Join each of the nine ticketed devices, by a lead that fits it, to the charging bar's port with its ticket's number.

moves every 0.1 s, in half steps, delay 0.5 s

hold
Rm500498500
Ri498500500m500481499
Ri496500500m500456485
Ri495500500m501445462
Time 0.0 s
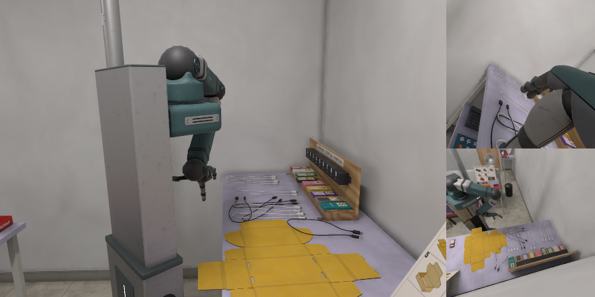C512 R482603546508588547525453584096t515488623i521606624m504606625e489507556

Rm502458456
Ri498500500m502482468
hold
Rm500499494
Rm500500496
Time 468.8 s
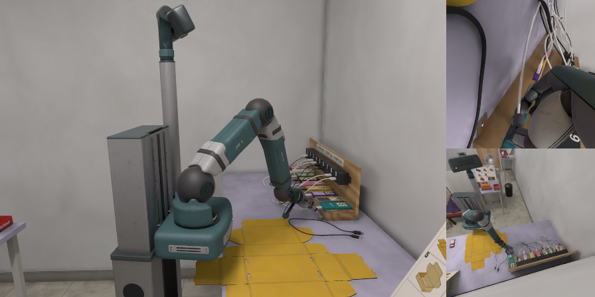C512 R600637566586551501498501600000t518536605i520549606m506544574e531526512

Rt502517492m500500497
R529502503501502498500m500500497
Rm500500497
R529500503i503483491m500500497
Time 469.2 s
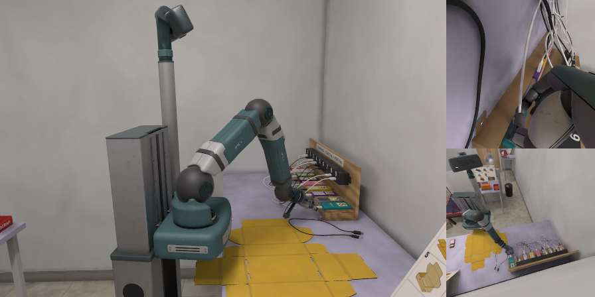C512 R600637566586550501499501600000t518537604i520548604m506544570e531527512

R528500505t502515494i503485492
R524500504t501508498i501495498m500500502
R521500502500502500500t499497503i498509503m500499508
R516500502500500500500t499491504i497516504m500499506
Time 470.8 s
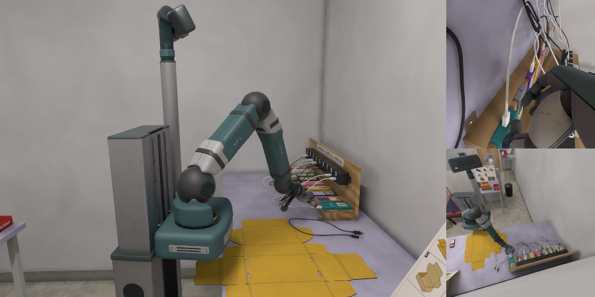C512 R597631565581558500500501600013t517528606i517569609m506544574e527520509

hold
R515498485500504500500t500501500i500498500
R533498466501510503500t501506498i501494497m500500498
R551496445501516503500t500502499i500497499m500499500
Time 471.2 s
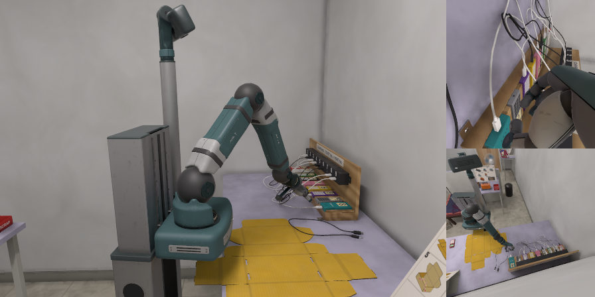C512 R592626566574567497503500600012t517528606i517566608m506544574e521513506

R562496428500520504500t501507497i501493497m500500498
R566500417502524505500t500500501i500499500m500500501
R566508413502524505500t501504499i501495499m500500498
R562516411500524504500t500497502i499504502m500500502
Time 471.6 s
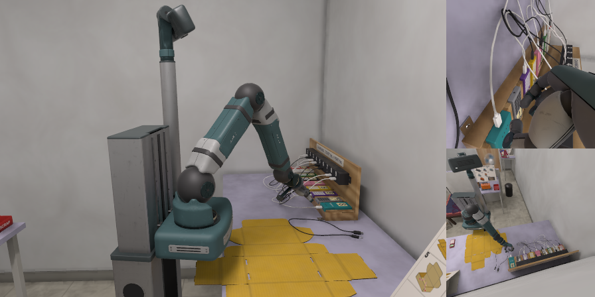C512 R595626563573568496506500600011t517529606i517565608m506544574e522513505

R559522410500522504500
R552528409500522504500
R546528413503522503500
R537522431501516503500t500499500
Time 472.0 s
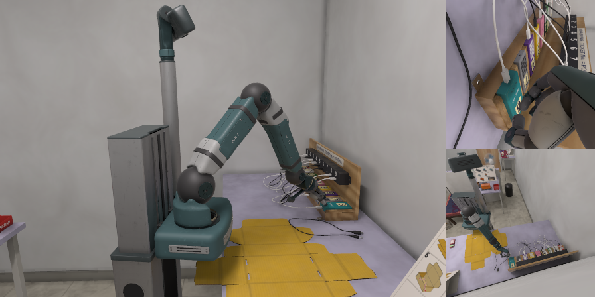C512 R607626548569570485521499598003t518534605i518560606m507544573e526513499

R524516452499510502500
R511508472500506500500
hold
R501500498
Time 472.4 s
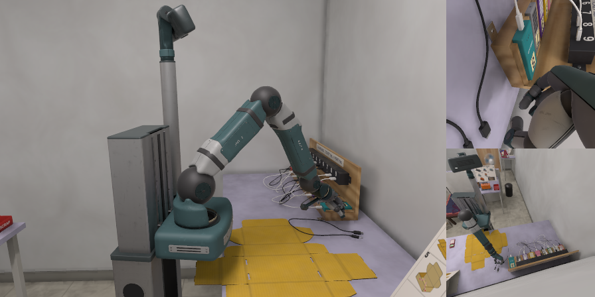C512 R619632529563573475537500593007t518532606i518563607m507544574e534516493

hold
hold
hold
R489514500
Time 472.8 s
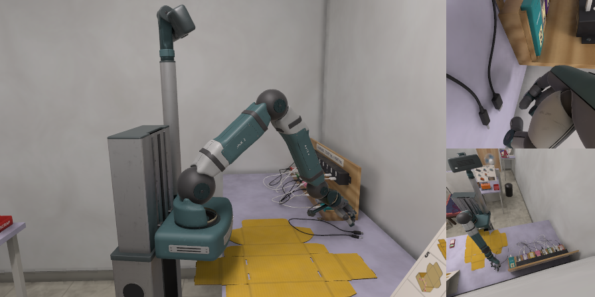C512 R623635520561574471543499590008t518531606i518563608m507544575e538519490

R478532500499500502500
R477544499499498502500
R483546499
R493542497
R504534495500502500500
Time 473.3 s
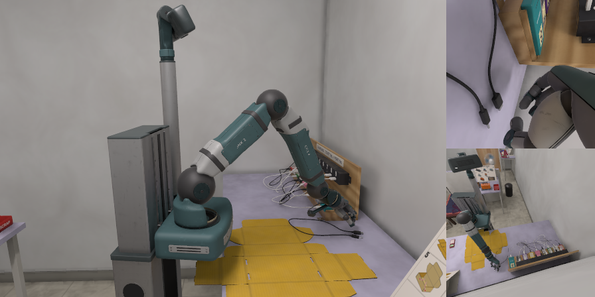C512 R623635520561574471543499590008t518531606i518563608m507544575e538519490

R514520493
R520506489500504500500
R521502487
R520502489500504500500t500499501
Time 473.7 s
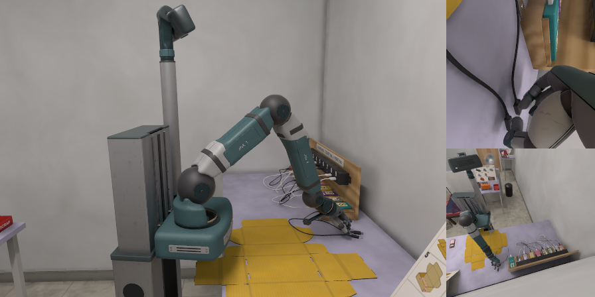C512 R619644520561574471542500591008t518531606i518563608m507544575e541523492

R512502492
Ri500500501
hold
hold
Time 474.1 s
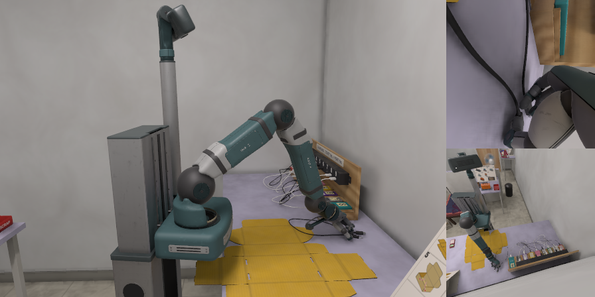C512 R622647518560574470544500590007t518531606i518563607m507544575e544527492

Rt500504500i500495500
hold
R500502500t500504500i501495500
Ri500495500
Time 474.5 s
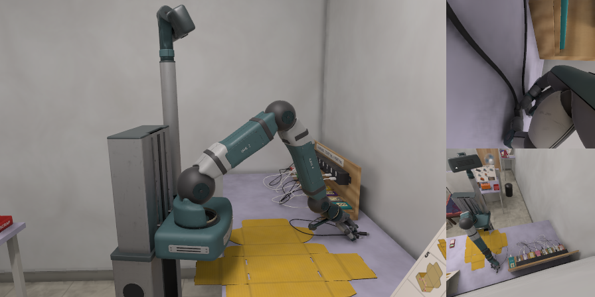C512 R624648517560574470545500589007t517531606i518563608m507544575e545527491

Rt500502500i501495500
R499502497t500497500i500497500
Rt501505497i501493496m500500498
Rt502513492i503487491m500500497
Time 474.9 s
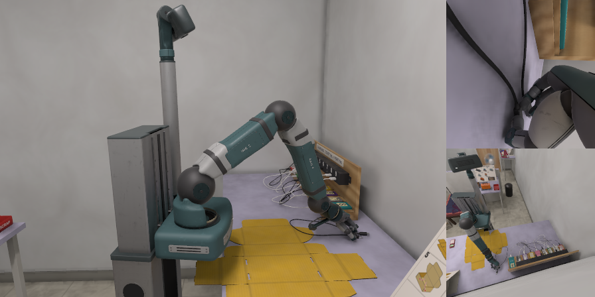C512 R624647517560574470545500589003t517534606i518560608m507544575e545527491

Rt503519489i504483488m500500497
Rt502519489m500500497
Ri504482488m500500497
Rm500500497
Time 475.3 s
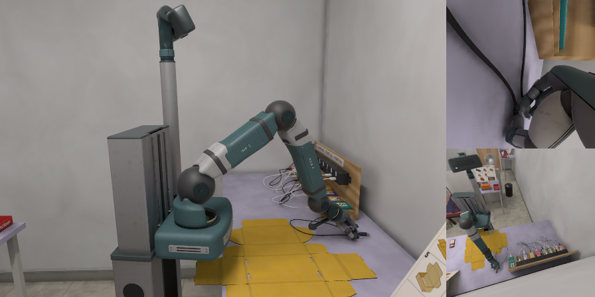C512 R624647517560574470546500589002t517534606i518557608m507544574e545527491

Rm500500497
hold
Rt502519488m500500497
R497490501
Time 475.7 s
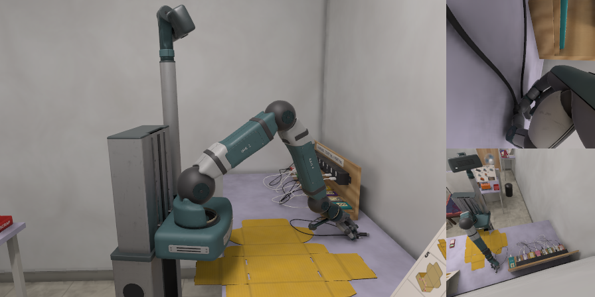C512 R624647517560574470546500589000t518535606i519556608m507544571e545527491

R491468505499498502500m500500497
R483448515500496500500t503518489i504483488m500500497
R473436528500494500500t502514492i503486491
R465444544500490500500t501510495i502490494m500501498
R458464561500486500500t501509495i502491495
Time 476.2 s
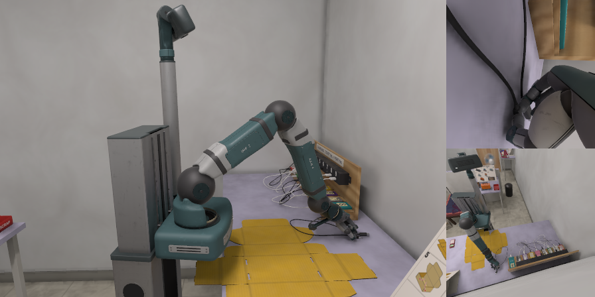C512 R624647517560574470546500589000t518536606i519556608m507544567e545527491

R454478570500484500500m500501499
R453480573500484500500
R449480572500484500500
R446482569499484502500
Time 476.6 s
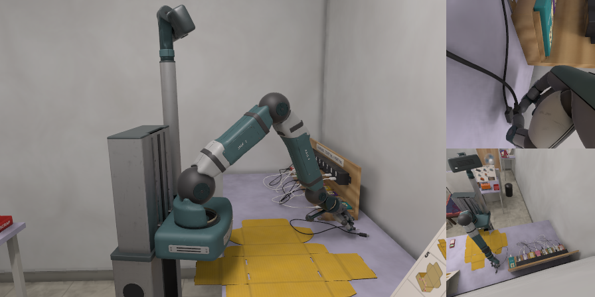C512 R620638520560574471543500590000t518536606i519556608m507544563e538520490

R444480568499482502500
R441480569500482500500
R451486573500484500500
R471494581500484500500
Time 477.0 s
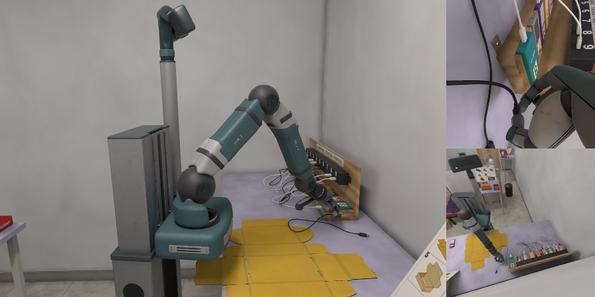C512 R611631534563574478532500595000t518536606i519556608m507545562e531514495

R483502588500484500500m500500501
R486506592500484500500
R484506591498486499500
R484504591498486499500
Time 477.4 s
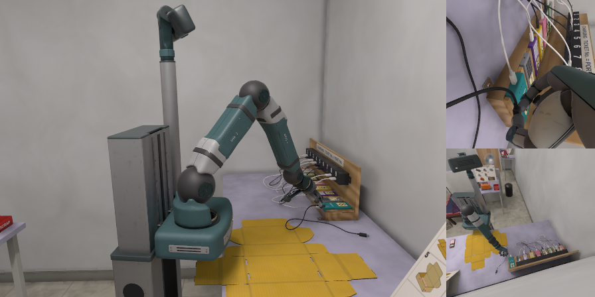C512 R599627549565574486520501598000t518536606i519556608m507545562e524511499

R484504580500486500500t501511494i501489493
R483504562500490500500t501510495i501490494
R487502542501492498500t501509495
Ri502491495
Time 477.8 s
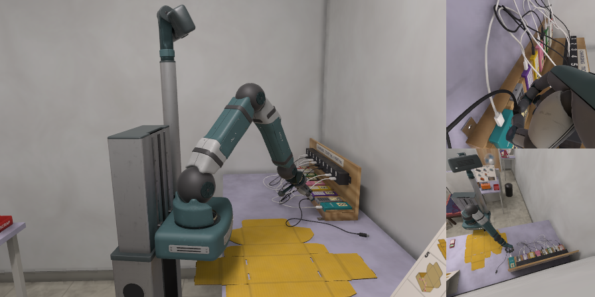C512 R595627567567574493509501600000t518536606i519556608m507545563e522514506

R498498506
hold
hold
hold
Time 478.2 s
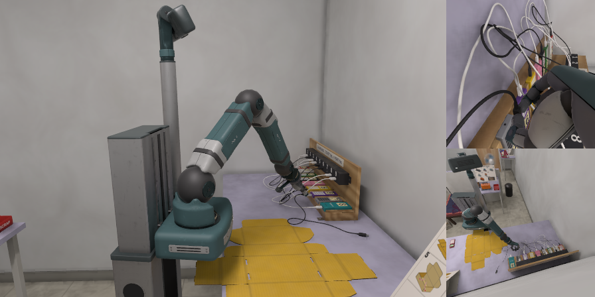C512 R593628584567574499499502600000t518535606i518556608m507545563e522519513

R503522497506504500500
R510542496513508499500
R519546497514508497500
R523536496512506496500
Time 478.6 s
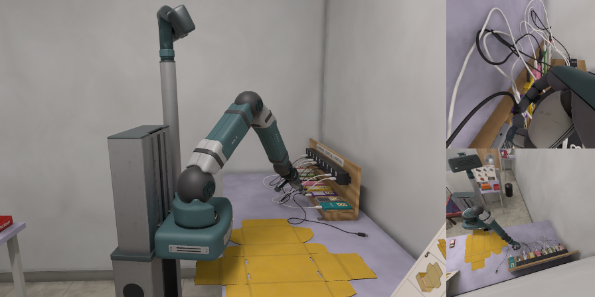C512 R592628587568574500498502600000t518535606i519556608m507545563e522520514

R525520497507506499500
R524508499
R515500500
hold
